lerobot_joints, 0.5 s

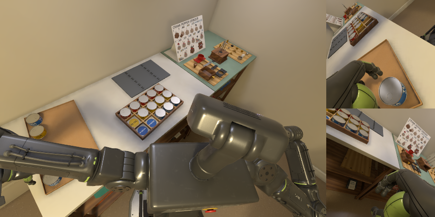R joints -48 49 64 134 88 -73 -15, 275 -397 146, 7 5 -100, 92 38 9, 28, tips 15 25 124, 24 68 125, 6 69 125, -10 40 66, -22 39 59. L joints -7 121 -85 89 26 65 21, 108 583 71, -1 0 -100, -60 80 1, 82, tips 15 1 124, 24 -95 125, 6 -95 126, -10 -40 66, -21 -39 60. Torso joints 458. Base. Camera -90 165 851, 59 -14 -80, -7 -99 12
{"right_j1.pos": -48.3, "right_j2.pos": 48.7, "right_j3.pos": 64.2, "right_j4.pos": 133.9, "right_j5.pos": 87.8, "right_j6.pos": -73.1, "right_j7.pos": -15.4, "right_grip.pos": 29, "right_thumb_x.pos": 15.3, "right_thumb_y.pos": 25.2, "right_thumb_z.pos": 124.2, "right_index_x.pos": 23.7, "right_index_y.pos": 68.3, "right_index_z.pos": 125.4, "right_middle_x.pos": 5.9, "right_middle_y.pos": 68.7, "right_middle_z.pos": 124.8, "right_ring_x.pos": -9.7, "right_ring_y.pos": 40.4, "right_ring_z.pos": 65.8, "right_little_x.pos": -21.7, "right_little_y.pos": 39.2, "right_little_z.pos": 59.5, "left_j1.pos": -6.6, "left_j2.pos": 121.5, "left_j3.pos": -84.5, "left_j4.pos": 88.8, "left_j5.pos": 26.4, "left_j6.pos": 65.2, "left_j7.pos": 21.4, "left_grip.pos": 85, "left_thumb_x.pos": 14.8, "left_thumb_y.pos": 1.3, "left_thumb_z.pos": 124.4, "left_index_x.pos": 24.2, "left_index_y.pos": -95.2, "left_index_z.pos": 125.4, "left_middle_x.pos": 6.4, "left_middle_y.pos": -95.4, "left_middle_z.pos": 125.6, "left_ring_x.pos": -9.8, "left_ring_y.pos": -40.1, "left_ring_z.pos": 65.9, "left_little_x.pos": -21.1, "left_little_y.pos": -38.8, "left_little_z.pos": 59.7, "t1.pos": 458.2, "forward.pos": 0.0, "left.pos": 0.0, "turn_left.pos": 0.0}

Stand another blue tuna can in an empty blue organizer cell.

{"right_j1.pos": -48.3, "right_j2.pos": 48.7, "right_j3.pos": 64.2, "right_j4.pos": 133.9, "right_j5.pos": 87.8, "right_j6.pos": -73.1, "right_j7.pos": -15.4, "right_grip.pos": 30, "right_thumb_x.pos": 15.0, "right_thumb_y.pos": 24.9, "right_thumb_z.pos": 123.9, "right_index_x.pos": 23.8, "right_index_y.pos": 68.7, "right_index_z.pos": 125.1, "right_middle_x.pos": 5.9, "right_middle_y.pos": 68.8, "right_middle_z.pos": 124.8, "right_ring_x.pos": -9.8, "right_ring_y.pos": 40.1, "right_ring_z.pos": 65.4, "right_little_x.pos": -21.6, "right_little_y.pos": 39.3, "right_little_z.pos": 59.5, "left_j1.pos": -6.7, "left_j2.pos": 120.9, "left_j3.pos": -84.5, "left_j4.pos": 87.6, "left_j5.pos": 25.6, "left_j6.pos": 65.9, "left_j7.pos": 20.8, "left_grip.pos": 85, "left_thumb_x.pos": 14.7, "left_thumb_y.pos": 1.3, "left_thumb_z.pos": 124.4, "left_index_x.pos": 24.3, "left_index_y.pos": -95.8, "left_index_z.pos": 125.3, "left_middle_x.pos": 6.4, "left_middle_y.pos": -95.8, "left_middle_z.pos": 125.7, "left_ring_x.pos": -9.8, "left_ring_y.pos": -40.2, "left_ring_z.pos": 65.4, "left_little_x.pos": -20.9, "left_little_y.pos": -38.7, "left_little_z.pos": 59.7, "t1.pos": 458.2, "forward.pos": 0.0, "left.pos": 0.0, "turn_left.pos": 0.0}
